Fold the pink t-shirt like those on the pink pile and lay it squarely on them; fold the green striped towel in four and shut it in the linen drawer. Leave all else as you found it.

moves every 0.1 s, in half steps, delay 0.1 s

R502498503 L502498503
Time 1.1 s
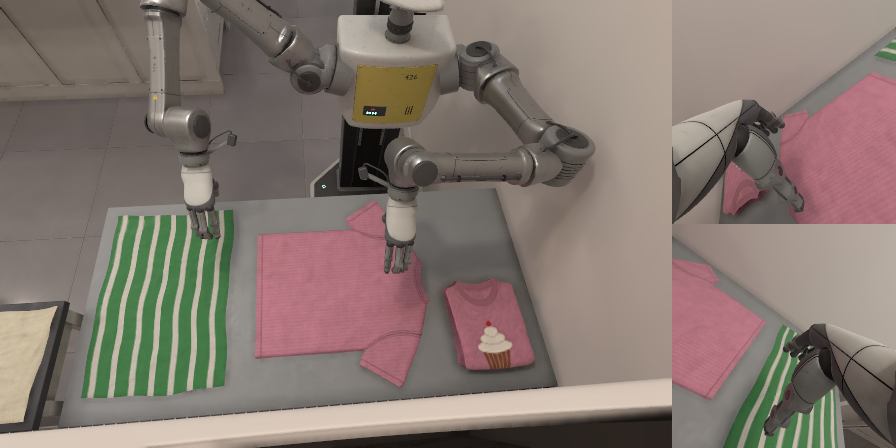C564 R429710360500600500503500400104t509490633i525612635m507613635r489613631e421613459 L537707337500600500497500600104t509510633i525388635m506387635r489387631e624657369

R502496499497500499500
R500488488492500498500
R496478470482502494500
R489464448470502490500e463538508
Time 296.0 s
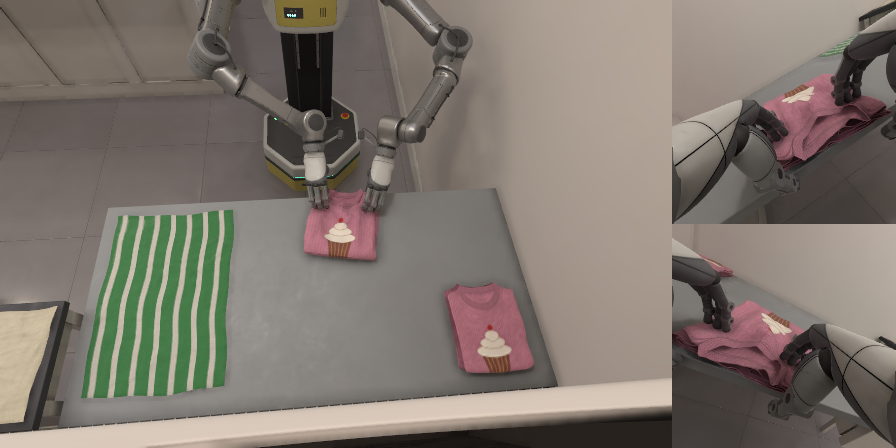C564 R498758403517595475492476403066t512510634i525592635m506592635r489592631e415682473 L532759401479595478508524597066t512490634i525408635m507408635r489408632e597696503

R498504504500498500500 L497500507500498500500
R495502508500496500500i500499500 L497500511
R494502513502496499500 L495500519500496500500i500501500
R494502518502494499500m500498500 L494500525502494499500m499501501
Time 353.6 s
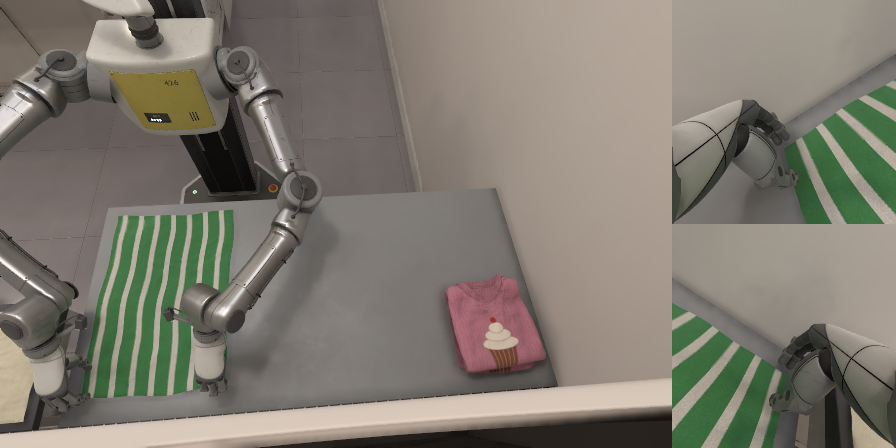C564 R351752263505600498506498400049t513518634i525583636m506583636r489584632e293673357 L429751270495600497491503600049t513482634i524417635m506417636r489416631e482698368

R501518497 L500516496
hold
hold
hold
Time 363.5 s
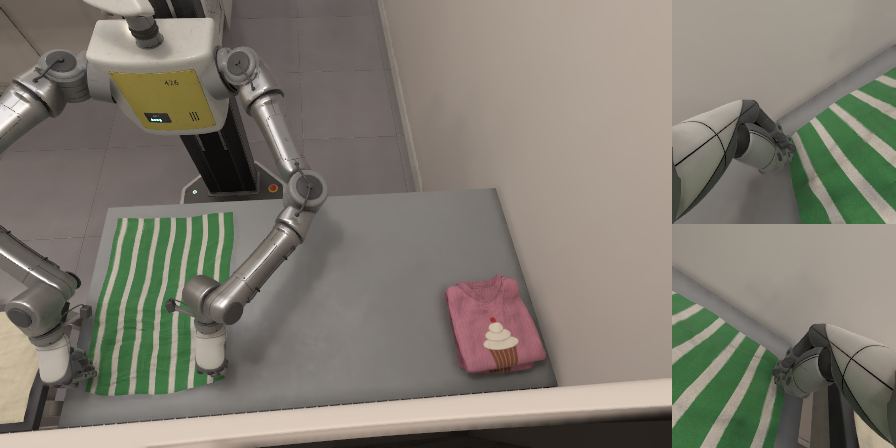C564 R351753270505600498506497400000t518547633i526557637m505551634r489555632e288674360 L428753276495600497491503600000t518452632i526443637m506450633r489445631e486700370

Rt500500499i500501500m500502501r500501500 Lt500501500i499502499m499495502
Rt500497499i500503500m500503500r500503500 Lt499505500i500498500m500493502r500497500
R501500502t499495500i501506501m501505501r500505500 L501500502t499508501i500495501m499492502r500496500
R503500501t498491500i501510500m501509500r500508500 L500500500t498512501i501489502m500490501r500492500
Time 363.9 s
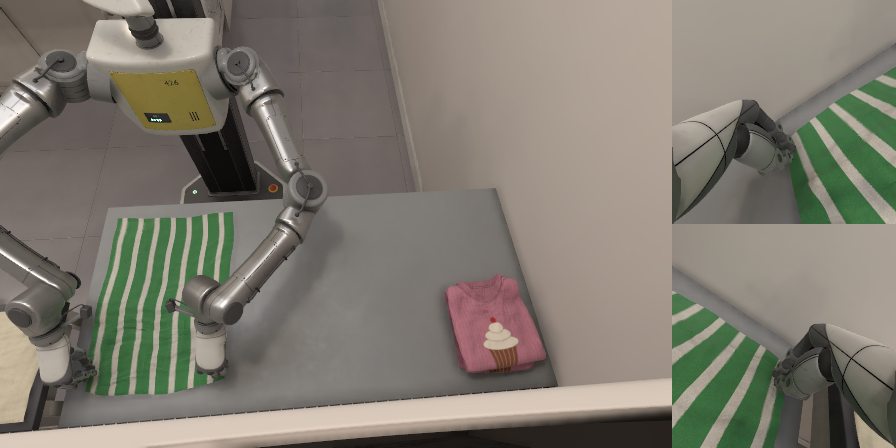C564 R351753270505600498506497400000t518544633i525555636m505555635r489556632e288674360 L428753276495600497491503600000t518454632i526443636m505445635r489444631e486700370

Rt499494500i502509501m501505500r500504500 Lt499507501i499495500m501495500r500495500
R502498499t499494500i501511501m501506500r500506500 L498498501t499506501i499496499m501494500r500494500
Rt500498500i500504499m500502500r500503500 Lt500502501m501498500r500497500
R501500502t499496501i499504499m500505500r500506500 Lt499504500i500495499m500495500r500495500
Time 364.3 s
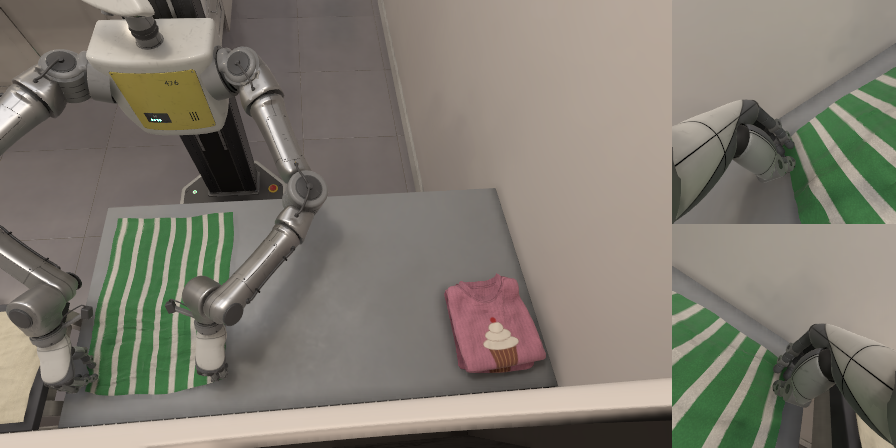C564 R351753270505600498506497400012t516536633i527565637m506563635r489563632e288675359 L428753275495600497491503600012t516464634i526435637m506437636r489437631e485700370

R501500502 L500500500t500502500i499498500m500497500r500497500
R503500501t499494501i499505500m500506500r500506500 Lt499504500i499495500m500495500r500495500
Rt500497500i499503500m500503500r500503500 Lt500502500i500498499m500498499r500498500
R503498501t499495500i500505500m500505500r500505500 Lt499504500i500496499m500495499r500495500
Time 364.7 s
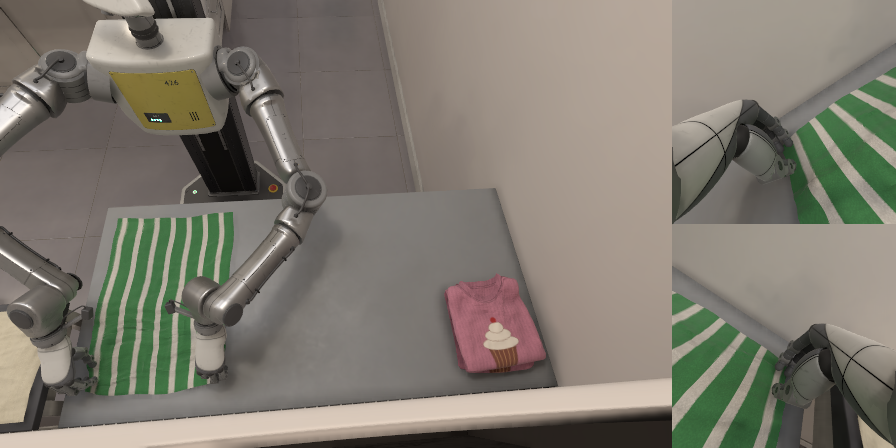C564 R351753269505600498506497400021t515532634i526569636m506568635r489569632e289675359 L428753275495600497491503600020t516468634i525431636m506432636r489431631e485700370

Rt500499500i500501499m501502500r500502500 L501498502t500501501i500499500m500498500r500498500
R503500501t499496500i500504499m501505500r500505500 L500498500t499504500i500496500m500495500r500495500
Rt500498500i500502500m500502500r500502500 L498500501m500497500r500497500
Rt499495500i500505500m500505500r500505500 L498500501t499506500i500494500m500494500r500494500
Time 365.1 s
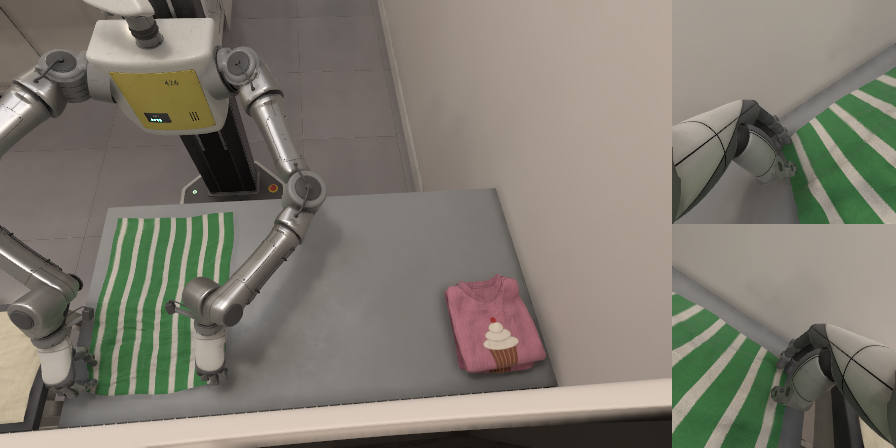C564 R352753269505600498506497400029t515528634i525573635m507573635r489574632e289675359 L428753275495600497491503600027t515471634i525428636m506427635r489427631e485700370

R501498502t500498500i500502500m500502500r500502500 Lt500501500i500499500m500499500r500499500
R503500501t499495500i500505500m500505500r500505500 L500498500t499503500i500497500m500497500r500497500
Rt500498500i500502500m500502500r500502500
R503500501t499495500i500505500m500505500r500505500 Lt499506500i500494500m500495500r500494500
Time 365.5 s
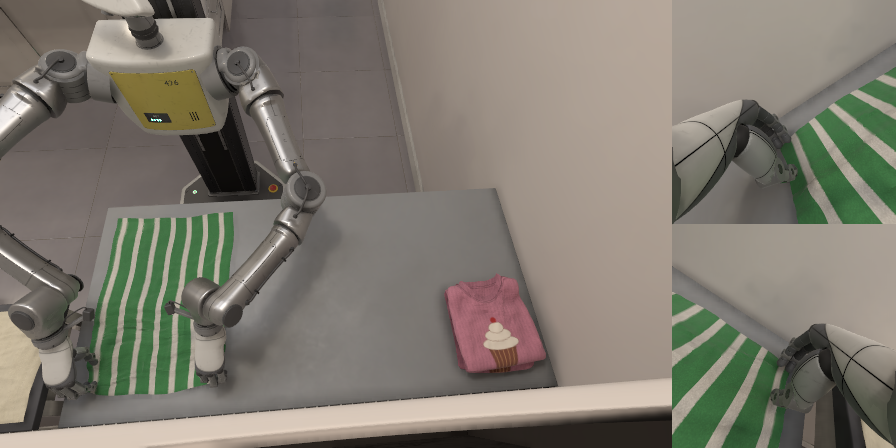C564 R352754269505600498506497400037t514524634i525578635m507578635r489578632e289676359 L428754275495600497491503600035t514475634i525424635m506423635r489423631e484700370

Rt500498500i500502500m500502500r500502500 L499500503t500502500i500498500m500498500r500498500
R503498501t499495500i500505500m500505500r500505500 L498500501t499504500i500496500m500496500r500496500
Rt500498500i500502500m500502500r500502500 Lt500502500i500499500m500498500r500499500
R502500499t499495500i500505500m500505500r500504500 Lt499505500i500495500m500495500r500495500
